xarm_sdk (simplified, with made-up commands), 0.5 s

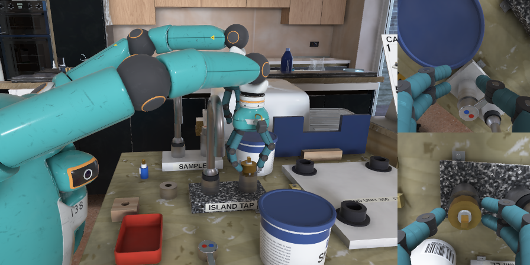R 562 11 1089, 0 0 -100, -99 -10 0, 43, tips 0 -31 146, 12 29 147, -12 30 147. L 564 210 1158, 0 0 -100, -72 -69 0, 29, tips 0 23 146, 12 -23 147, -12 -23 147. Base. Camera 357 -698 1395, 10 95 -30, 99 -11 0
right.set_servo_cartesian([562.0, 10.8, 1089.3, -179.9, 0.1, -84.1])
right.set_gripper_position(291)
right.move_thumb(0.0, -30.8, 145.9)
right.move_index(11.5, 29.3, 146.9)
right.move_middle(-11.5, 29.6, 146.8)
left.set_servo_cartesian([564.0, 210.3, 1157.9, 179.8, -0.1, -46.1])
left.set_gripper_position(197)
left.move_thumb(0.0, 23.5, 145.9)
left.move_index(11.5, -22.9, 146.7)
left.move_middle(-11.5, -23.0, 146.7)
base.move(0.0, 0.0, 0.0)

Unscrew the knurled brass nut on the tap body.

right.set_servo_cartesian([562.2, 9.5, 1088.5, -179.8, 0.0, -141.9])
right.set_gripper_position(258)
right.move_thumb(0.0, -26.8, 145.9)
right.move_index(11.5, 25.8, 146.9)
right.move_middle(-11.5, 26.6, 146.9)
left.set_servo_cartesian([563.9, 210.4, 1157.7, 179.8, -0.1, -46.1])
left.set_gripper_position(201)
left.move_thumb(0.0, 23.8, 145.9)
left.move_index(11.5, -23.2, 146.9)
left.move_middle(-11.5, -23.3, 147.0)
base.move(0.1, 0.0, 0.0)
